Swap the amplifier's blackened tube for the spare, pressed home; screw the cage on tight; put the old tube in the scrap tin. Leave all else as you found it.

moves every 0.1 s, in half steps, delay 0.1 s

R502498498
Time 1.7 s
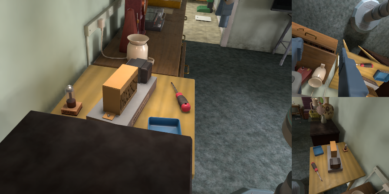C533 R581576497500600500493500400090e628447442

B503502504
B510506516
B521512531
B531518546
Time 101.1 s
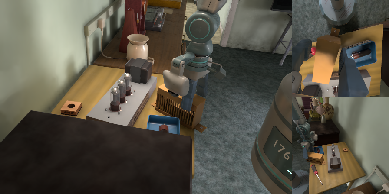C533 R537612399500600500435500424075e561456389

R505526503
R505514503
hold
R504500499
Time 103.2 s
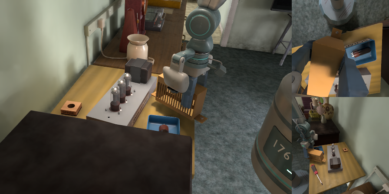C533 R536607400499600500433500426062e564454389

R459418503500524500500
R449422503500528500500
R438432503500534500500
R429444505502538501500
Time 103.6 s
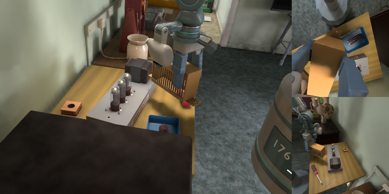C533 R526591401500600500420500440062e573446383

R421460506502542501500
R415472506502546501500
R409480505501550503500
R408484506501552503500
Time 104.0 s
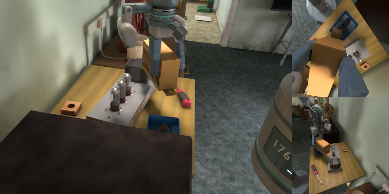C533 R511584402501600500407501464062e570448382

R407484506501552502500
R408484507502550502500
R411486506502548502500
R418490504500546502500
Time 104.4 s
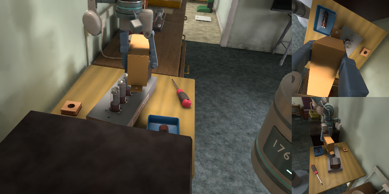C533 R488581403500600500400500506062e561455382

R434498503500538502500
R452510503500528502500
R474524503502514501500
R492536501503506501500
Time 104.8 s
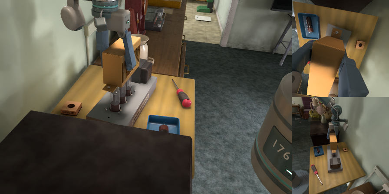C533 R475582404500600500405500531062e552463383

R502544499
R502548499500500500500
R502552499
R502552499
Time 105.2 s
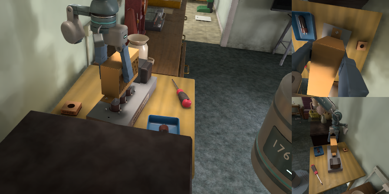C533 R474592404500600500405500532062e548468384

R504544499
R504532499
R504518499
R504508499
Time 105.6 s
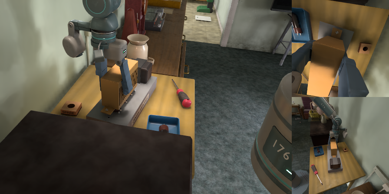C533 R474601404500600500405500532062e544473385

hold
R502498499
hold
hold
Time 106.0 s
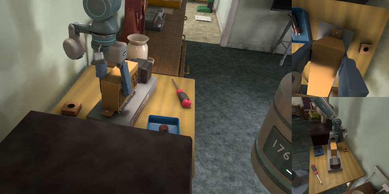C533 R474603404500600500405500532062e543474386

hold
R504494499
hold
R506496500500498500500
R508498499500496500500
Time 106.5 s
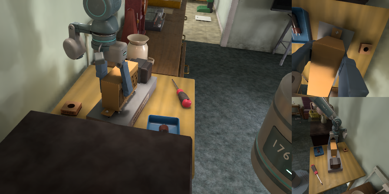C533 R474603404500600500405500532062e543474386

R506500500
R506502498
R504504499
R504506499
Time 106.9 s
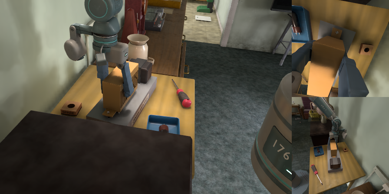C533 R475604404500600500405500531062e543474386

R502508499
R502508499
R504506499
R504506499
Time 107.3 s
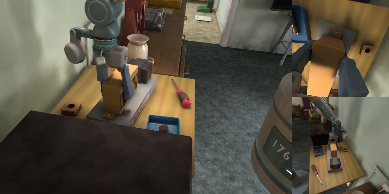C533 R475606404500600500405500531062e542476386

R504504499
R504504499
R504504499502500499500
R502496499502500499500
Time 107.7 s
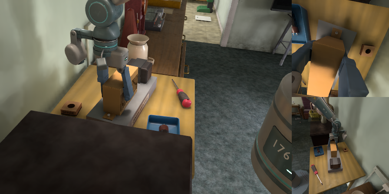C533 R475607404500600499405500530062e542476386

hold
hold
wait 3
R504498499500500500513
hold
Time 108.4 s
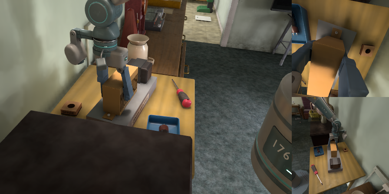C533 R475607404500600500405500530062e542476386

R504498499502500499500
hold
hold
hold
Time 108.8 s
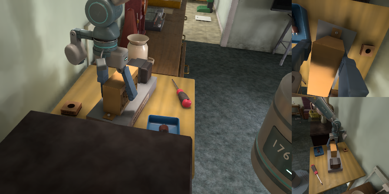C533 R475607404500600500405500530075e542476386

R504496499
R502492499
R500478500
R498460501
R498440501
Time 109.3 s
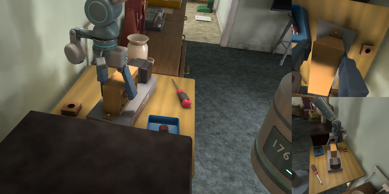C533 R475605404500600500405500530075e543475386

R499422503
R509418508500496500500
R526430515500492500500
R549454523500490500472
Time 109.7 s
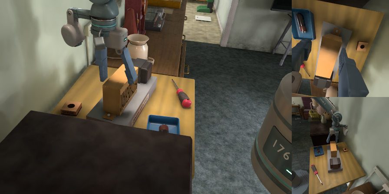C533 R474591405500600500404500529075e548468385

R574478533500486500500
R593498539499480498500
R600510542500478498500
R602518541500478500500
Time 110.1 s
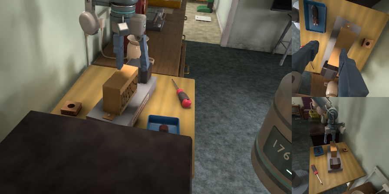C533 R488586412500600500402500519047e557459387

R599528542500480500500
R597540540500480498500
R591552539500480498500
R589560537500482500500
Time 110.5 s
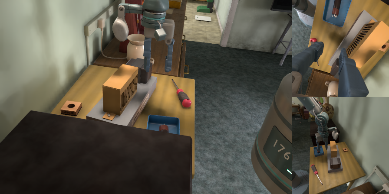C533 R509592421500600500400500503047e565455393

R588562536500482500500
R583560535502482500500
R574554529502484498500
R560542522502488498500
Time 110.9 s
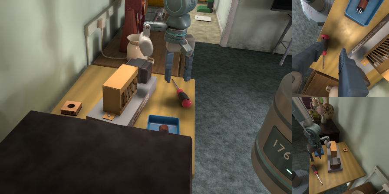C533 R527606429499600500401499490047e566458403

R542528516500492500500
R525514510500496500500
R512504504
hold
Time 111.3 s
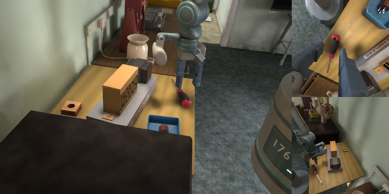C533 R536613433499600500401499483047e567461409

hold
hold
R502504500
R504514501
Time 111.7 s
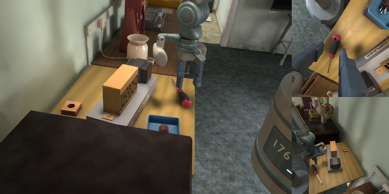C533 R536613433500600500401500483047e567461409

R506532503500498500500
R506544503
R506550501
R506548501
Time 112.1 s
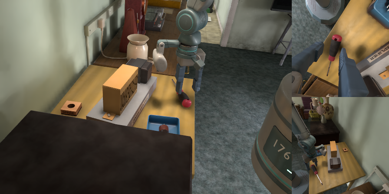C533 R537620434500600500402500482047e564466412

R506538501
R506526501
R506512499
R506504499
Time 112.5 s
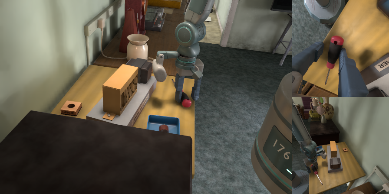C533 R537628434500600500402500482047e560473416

R504500499
hold
R502498498500500500480
hold
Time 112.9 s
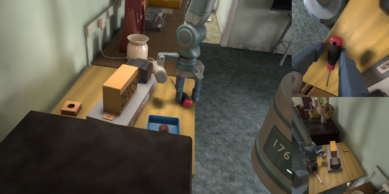C533 R538629434500600500402500482047e560474417

hold
hold
hold
hold
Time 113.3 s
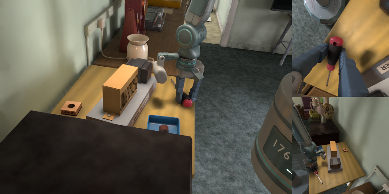C533 R538629434500600500402500482033e560474417

R500498500500500500494
hold
hold
hold
R502492498
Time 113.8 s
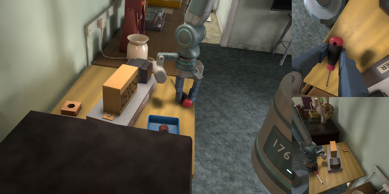C533 R538629434501600500402501482032e560474417

R502484498
R503470496500498502500
R501458492498496502500
R497440481494492499500
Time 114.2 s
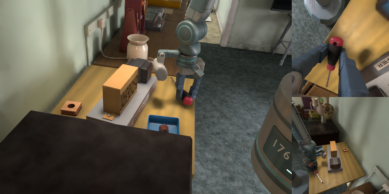C533 R538626434500600499402500481032e561472416

R494428468491486496500
R491416455485478495500
R489410446481472493500
R488406442479470492500
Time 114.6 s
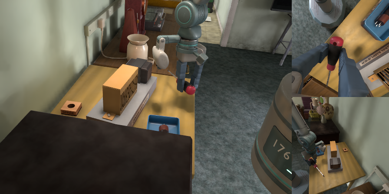C533 R536610427503600492405500469032e566461408

R487406440479470493500
R489406439478470491500
R488408438479470488500
R486418435478466486500
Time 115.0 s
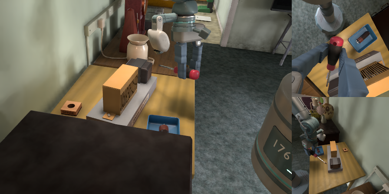C533 R533591414513597479414500449032e572452398

R485432429477464483500
R485458422477460481500
R482482415476454475500
R480508408477452472500
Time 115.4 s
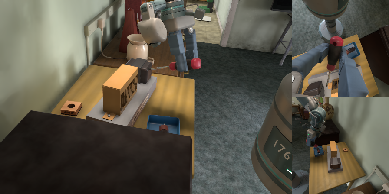C533 R530579398532590471432501427032e570451391

R480528409479452470500
R484542420483458473500
R489548434487466478500
R494548456491476487500
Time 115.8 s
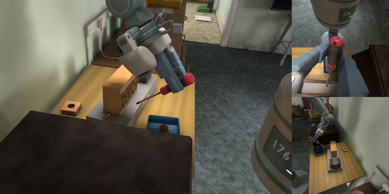C533 R525586381559577475460501408032e551464383

R498544475494486492500
R500530489
R501518497
hold
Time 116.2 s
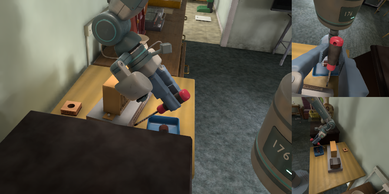C533 R524595376566572478469500405032e542474379

R502500499501500502500
hold
hold
R496496501
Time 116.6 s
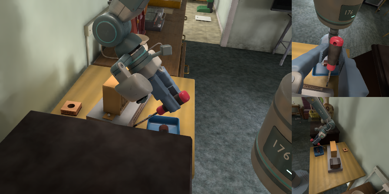C533 R524596376566572478469500405032e541475379

R489494504501500504500
R479488507503500509500
R472482509506500517500
R464478512511500526500
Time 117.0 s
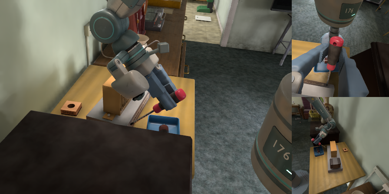C533 R521594377563574479469500405033e542474379

R459478516513500534500
R460476513512500536500
R458478514512500536500
R458480514512500536500
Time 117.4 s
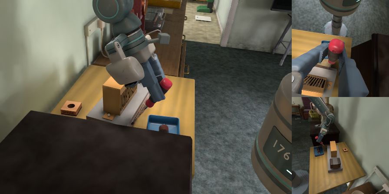C533 R512590380545588485469500405032e548466378

R456482515512500536500
R454484515513500538500
R456486515514500535500
R456490515513500534500
